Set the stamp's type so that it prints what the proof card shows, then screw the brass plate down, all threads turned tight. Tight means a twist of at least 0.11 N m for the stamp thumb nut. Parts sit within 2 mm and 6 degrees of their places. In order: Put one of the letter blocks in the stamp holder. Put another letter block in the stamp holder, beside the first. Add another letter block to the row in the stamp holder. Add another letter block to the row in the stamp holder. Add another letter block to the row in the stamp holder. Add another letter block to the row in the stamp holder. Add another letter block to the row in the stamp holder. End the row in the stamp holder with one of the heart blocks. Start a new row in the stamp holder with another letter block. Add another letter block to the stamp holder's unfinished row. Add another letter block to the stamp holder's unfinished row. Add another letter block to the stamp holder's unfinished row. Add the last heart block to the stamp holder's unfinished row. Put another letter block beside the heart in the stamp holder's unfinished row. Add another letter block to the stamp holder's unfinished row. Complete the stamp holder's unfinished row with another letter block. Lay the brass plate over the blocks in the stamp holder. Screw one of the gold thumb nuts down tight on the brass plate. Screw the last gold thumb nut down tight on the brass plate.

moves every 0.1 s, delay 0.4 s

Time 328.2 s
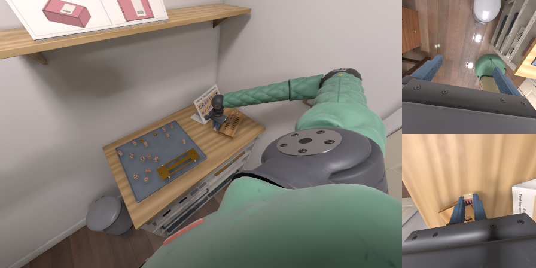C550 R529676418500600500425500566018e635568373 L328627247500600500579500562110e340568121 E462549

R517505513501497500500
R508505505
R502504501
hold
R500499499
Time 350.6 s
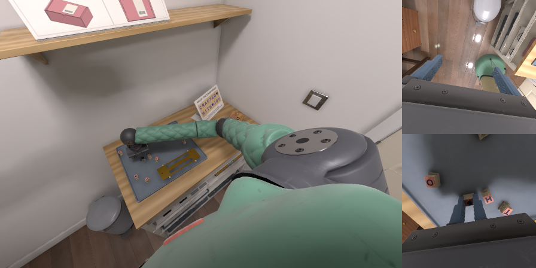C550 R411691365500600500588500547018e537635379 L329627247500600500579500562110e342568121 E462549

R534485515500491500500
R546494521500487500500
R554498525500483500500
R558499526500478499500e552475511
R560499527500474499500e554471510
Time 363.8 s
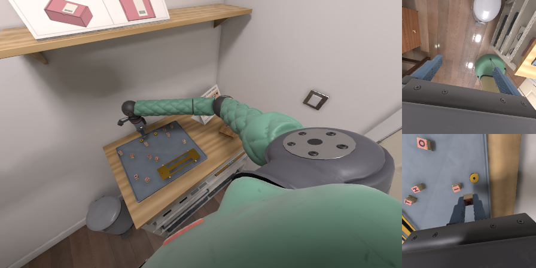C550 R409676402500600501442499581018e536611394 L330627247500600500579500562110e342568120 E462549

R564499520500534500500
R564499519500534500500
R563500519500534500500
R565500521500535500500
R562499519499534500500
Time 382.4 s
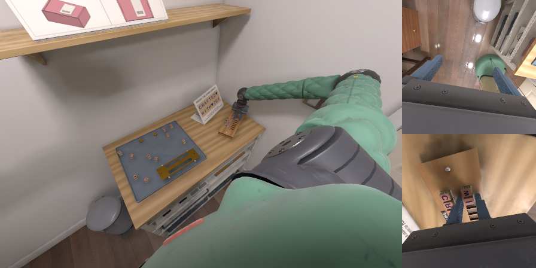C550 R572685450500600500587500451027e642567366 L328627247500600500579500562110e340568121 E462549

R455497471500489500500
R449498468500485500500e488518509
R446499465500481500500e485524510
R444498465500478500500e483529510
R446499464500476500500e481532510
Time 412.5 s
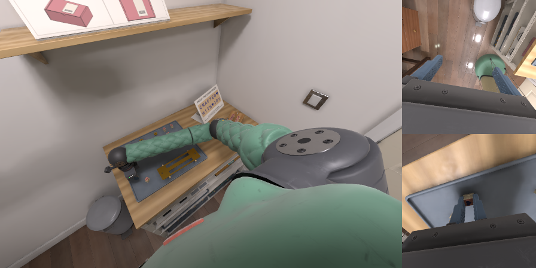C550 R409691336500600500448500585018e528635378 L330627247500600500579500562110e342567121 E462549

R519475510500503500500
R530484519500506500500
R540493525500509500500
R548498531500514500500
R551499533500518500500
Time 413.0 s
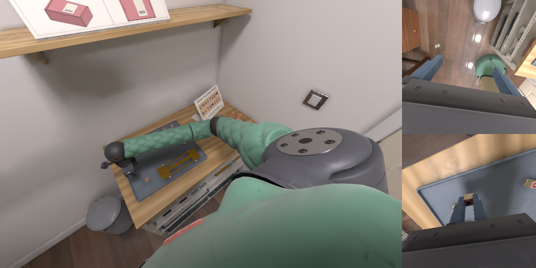C550 R411679336500600500448500585018e529632381 L330627247500600500579500562110e342567121 E462549

R553500534500521500500e556489503
R553499534500524500500
R553499534500528500500
R553500533500530500500
R553499534500531500500
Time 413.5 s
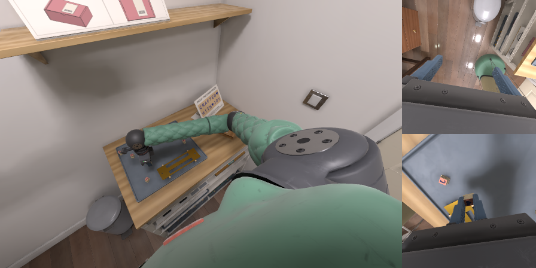C550 R432675350500600500468500595018e554628384 L330627247500600500579500562110e341567121 E462549

R554499534500531499500
R554499534500532499500
R553499534500532500500e548475492
R553499535500532500500
R553499534500531500500
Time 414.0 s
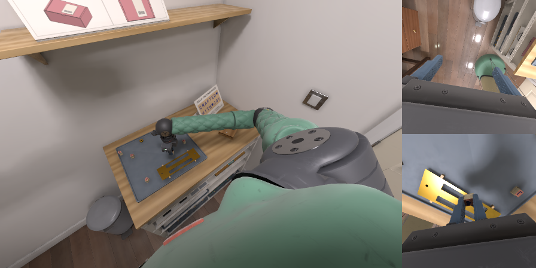C550 R460676369500600500520500598018e586621382 L329627247500600500579500562110e341567121 E462549

R553500534500531500500
R554499534500532500500
R553499533500531500500
R554499535501532500500
R553499535501532500500
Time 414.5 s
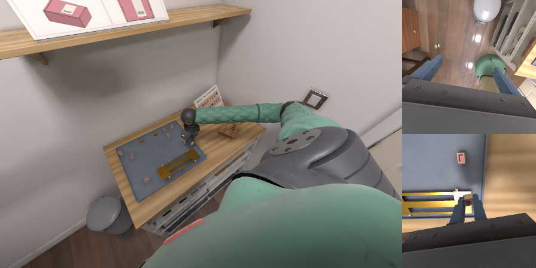C550 R489676387500600500572500569018e614606377 L329627247500600500579500562110e341568121 E462549

R552499533500530500500
R552499533500529500500
R553499534500528500500
R553499533500525500500
R554498534501522500500
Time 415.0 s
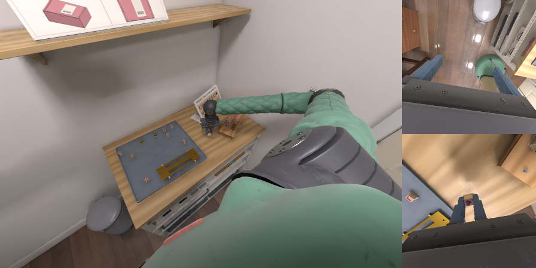C550 R517676406500600500599500515018e633586370 L328627247500600500579500562110e340568121 E462549

R551498533501517500500
R547499530500513500500
R538501524500509499500
R529503518500506499500
R517505510
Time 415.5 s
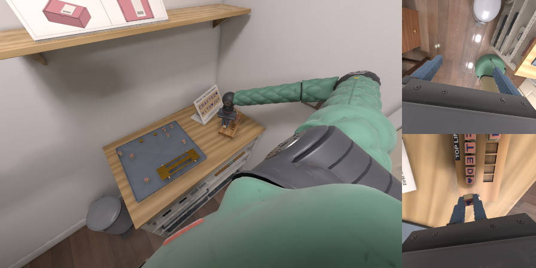C550 R546676425500600500594500467018e643566365 L328627247500600500579500562110e340568121 E462549

R508506503501501500500
R503505500
hold
R500499499
hold
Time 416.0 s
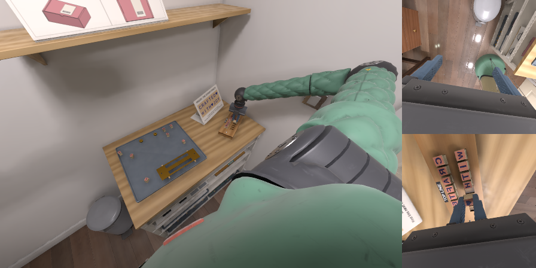C550 R564678437500600500588500452018e645559364 L328627247500600500579500562110e340568121 E462549

hold
hold
hold
R499498498
R498498498
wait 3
R501502498
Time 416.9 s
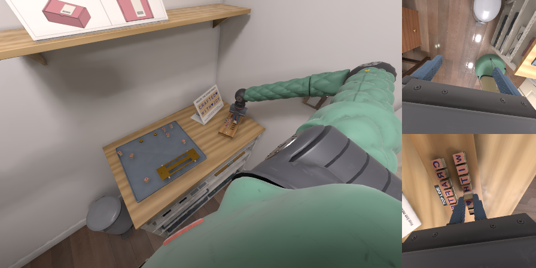C550 R565680437500600500588500452018e645560364 L328627247500600500579500562110e340568121 E462549

R501505498
R501507499
R500508499500501500500
R500507499
R500505499500500500500
R500504499
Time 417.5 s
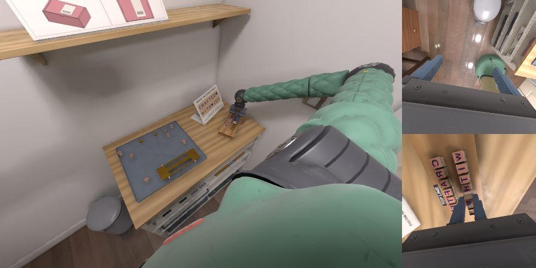C550 R564681437500600500588500452018e645561364 L328627247500600500579500562110e340568121 E462549

R500503498
R501503498
R501503499
hold
hold
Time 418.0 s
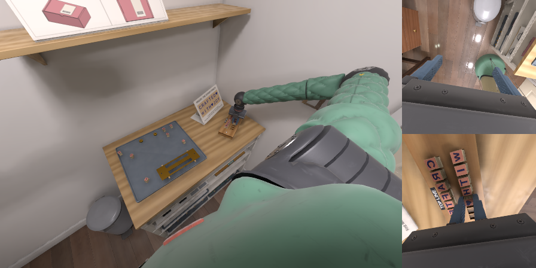C550 R564685437500600500587500451018e644564364 L328627247500600500579500562110e340568121 E462549

hold
hold
R500499499500500500510
R500499499500500500509
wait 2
R500497499
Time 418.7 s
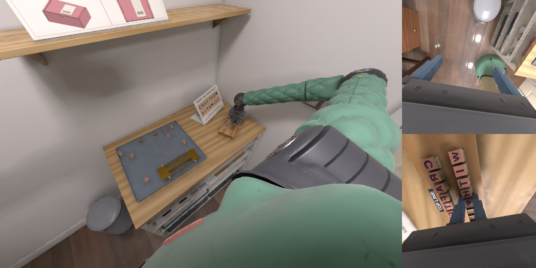C550 R564687437500600500587500451018e644565364 L328627247500600500579500562110e340568121 E462549

R500495499
R500490498
R499483498
R495480495500499500506
R489482490500498500500
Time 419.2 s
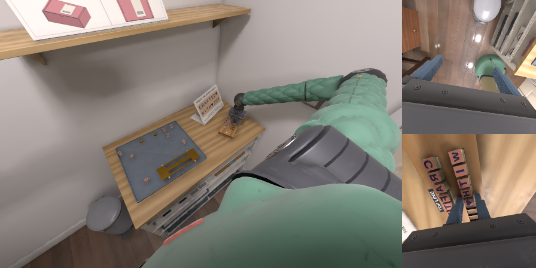C550 R564687437500600500587500451027e644566364 L328627247500600500579500562110e340568121 E462549

R478486483500496500500
R467492474500494500500
R458497467500491500500
R453498463500488500500
R451499462500485500500e487530508
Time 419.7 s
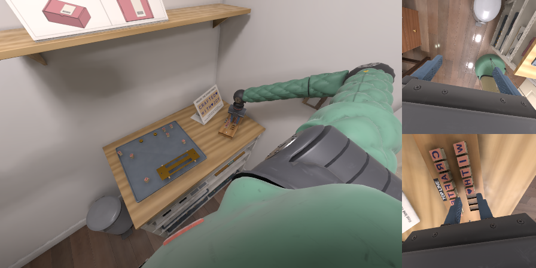C550 R561679434500600500588500453033e645561364 L328627247500600500579500562110e340568121 E462549

R450499460500482500500
R450498461500480500500
R450499459499479500500
R450499460499478501500
R450499461500477501500
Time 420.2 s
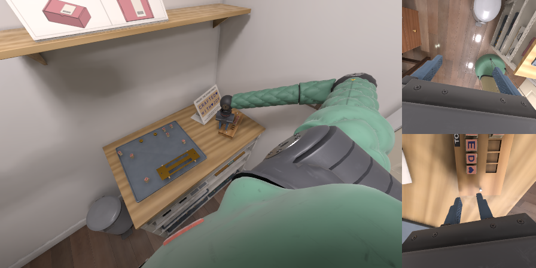C550 R537678416500600500596500474033e642570366 L328627247500600500579500562110e340568121 E462549

R450499461500477500500
R451499461500477500500
R450499461500477500500
R451499462500478500500e456539511
R451499461500477500500
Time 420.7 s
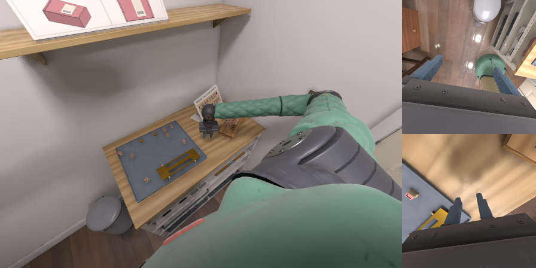C550 R509678395500600500599500515033e631590370 L328627247500600500579500562110e340568121 E462549

R452499462500477500500
R452499461500478500500
R451499461500478501500
R451499461500478501500
R451499461500478500500e439524506
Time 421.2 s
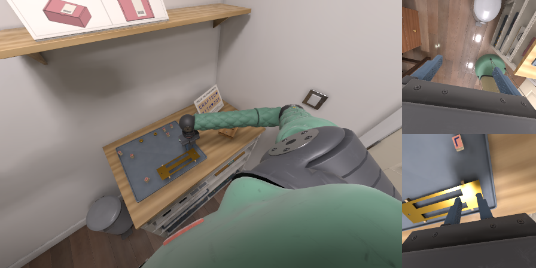C550 R482678374501600500583499556033e610612376 L328627247500600500579500562110e340568121 E462549

R451499462499480500500e437521504
R452499463499483500500e438520500
R453499462500485500500e438519497
R455498464500488501500e440516494
R461500469500491501500e448513493
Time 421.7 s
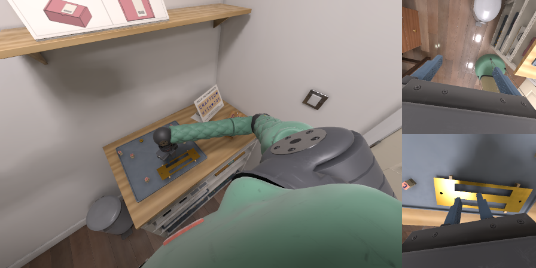C550 R454678353500600500553499585033e581628379 L329627247500600500579500562110e341567121 E462549

R469503474500494501500
R480505483500497500500
R490507491500498500500
R497507497
R500503499
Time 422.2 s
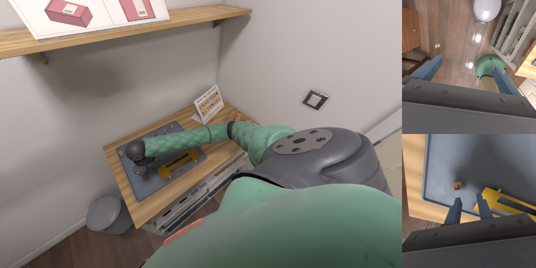C550 R430679335500600500532500595033e550637377 L329627247500600500579500562110e341567121 E462549

R501501500
hold
R501499500
hold
hold
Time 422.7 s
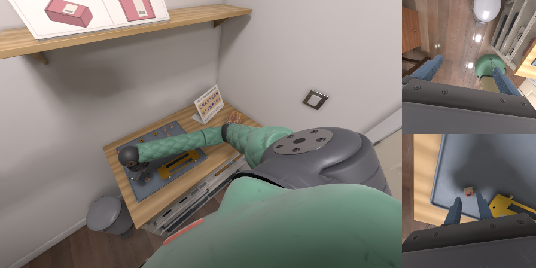C550 R426682331500600500530500596033e543640375 L329627247500600500579500562110e341567121 E462549

hold
hold
R503499501
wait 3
R501503500
R500508500
